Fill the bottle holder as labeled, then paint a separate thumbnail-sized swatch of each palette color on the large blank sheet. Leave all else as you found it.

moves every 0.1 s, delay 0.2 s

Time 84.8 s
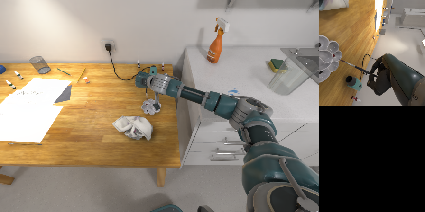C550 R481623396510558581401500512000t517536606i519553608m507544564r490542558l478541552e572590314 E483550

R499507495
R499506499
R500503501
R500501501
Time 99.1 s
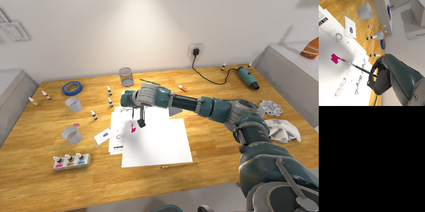C550 R467630362506586551401500512000t518536606i519553608m507544564r489542558l478541552e568591316 E483550

hold
hold
R498493498
R496486497501500500500
R492480497502500500500
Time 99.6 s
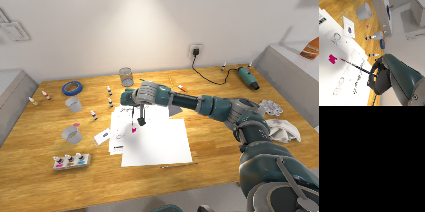C550 R467628362506586551401500512000t518536606i519553608m507544564r489542558l478541552e567591316 E483550

R488479496502500500500
R481474494503500500500
R474470492504500499500
R463470489506500499500e467491514
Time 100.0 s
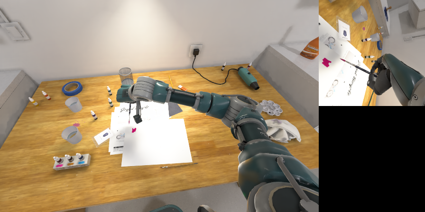C550 R463620361506584553401500512000t518536606i519553608m507544564r489542558l478541552e564588318 E483550

R455474487508500499500
R448481484509499499500
R445487483510499499500
R444493483510499499500
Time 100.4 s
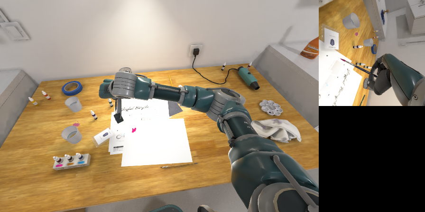C550 R446609357507579561401500511000t518536606i519553608m507544564r489542558l478541552e547585323 E483550

R444494484510500499500
R444495484510500499500
R446496484510499499500e446495491
R451498485509499499500e453493490
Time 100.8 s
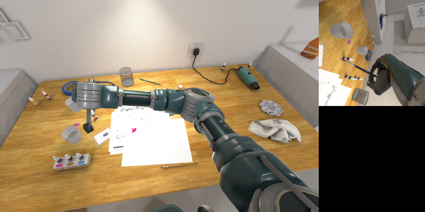C550 R421606350508568572401500511000t518536606i519553608m507544564r489542558l478541552e524586322 E483550

R458498487508499499500e460487492
R467500490506499500500e470483495
R475500493505499500500e476480497
R481501494e482484497
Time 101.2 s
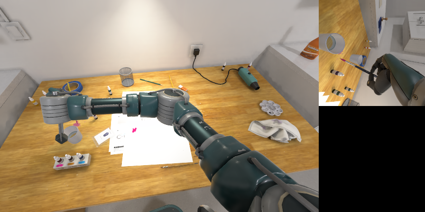C550 R405606346508561579401500510000t518536606i519553608m507544564r489542558l478541552e508581319 E483550

R486500495502500500500e486491496
R492500497e492496497
Re497498499
hold
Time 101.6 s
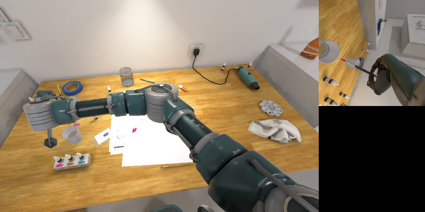C550 R400606345508559581401500510000t518536606i519553608m507544564r489542558l478541552e502576318 E483550

hold
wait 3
R501500499
hold
hold
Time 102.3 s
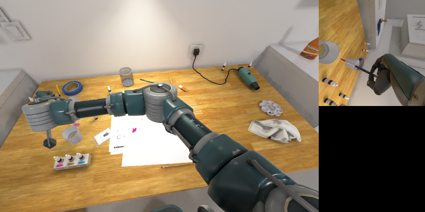C550 R400606345508559581400500510000t518536606i519553608m507544564r489542558l478541552e502576318 E483550

hold
R501507498
R502516496
R501525492
R500528489
R499530486
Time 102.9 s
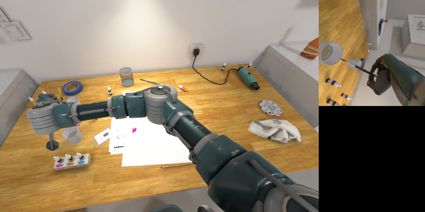C550 R400612343508559581401500510000t518536606i519553608m507544564r489542558l478541552e502579317 E483550

R498527487
R492520491
R488513495
R493506494
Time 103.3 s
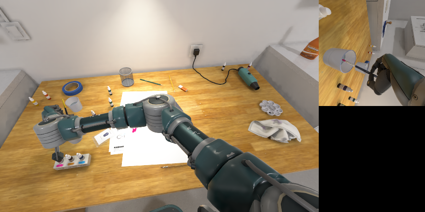C550 R399623339508559581401500510000t518536606i519553608m507544564r489542558l478541552e500586314 E483550

R504502492e502500501
R514499494e512499507
R519499498
R514499503
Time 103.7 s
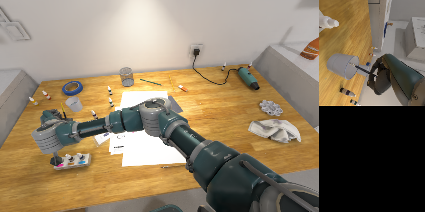C550 R399624337508559581400500510000t518536606i519553608m507544564r489542558l478541552e500586313 E483550

R505499507
R493499507
R484500504
R483500498
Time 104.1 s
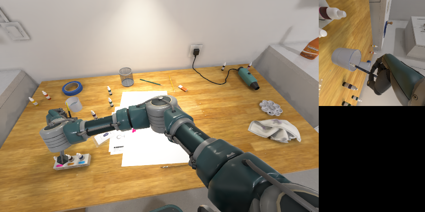C550 R401624340508559580400500510000t518536606i519553608m507544564r489542558l478541552e503586315 E483550

R488499493
R500499491
R511499492
R518500497
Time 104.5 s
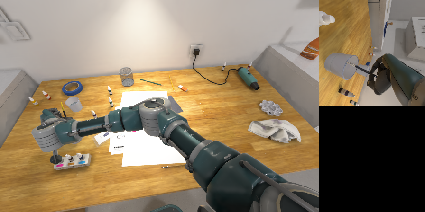C550 R398624338508559581401500510000t518536606i519553608m507544564r489542558l478541552e499586312 E483550

R517500501
R509500506
R498500507
R487500505e488495496
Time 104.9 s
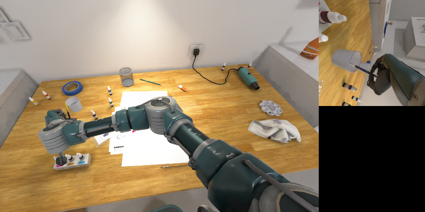C550 R403624338508559581400500510000t518536606i519553608m507544564r489542558l478541552e504587315 E483550

R481499500e483494493
R486499495
R495499491
R508500492
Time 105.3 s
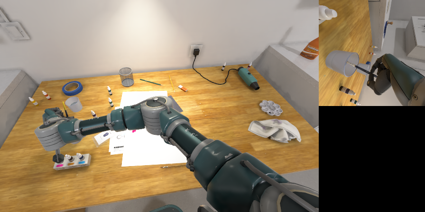C550 R397624339508559581401500510000t518536606i519553608m507544564r489542558l478541552e499585313 E483550

R516499494
R518500500
R512499504
R501500507
